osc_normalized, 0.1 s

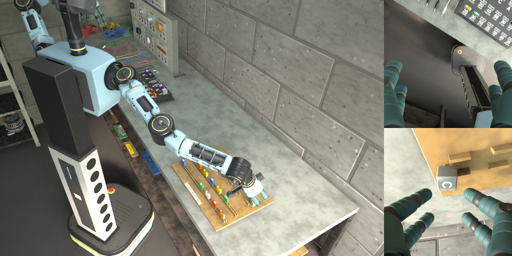R 46 -842 924, 45 -29 -85, 64 76 8, 39, tips 18 -28 131, 19 28 131, -19 27 131, -19 -27 131. L 401 270 1262, 0 0 -100, 0 -100 0, 112, tips 19 66 131, 19 -66 131, -19 -66 131, -19 66 131. Base. Camera -716 -982 1828, 68 39 -63, 50 -86 1

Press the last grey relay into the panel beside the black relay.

[0.000, 0.000, -0.030, -0.001, -0.004, -0.015, 0.30, 0.000, 0.000, 0.000, 0.000, 0.000, 0.000, 0.000, 0.000, 0.000, 0.000, 0.000, 0.000, 0.000, 0.000, 0.000, 0.000, 0.000, 0.000, -1.00, 0.000, 0.000, 0.000, 0.000, 0.000, 0.000, 0.000, 0.000, 0.000, 0.000, 0.000, 0.000, 0.000, 0.000, 0.000]
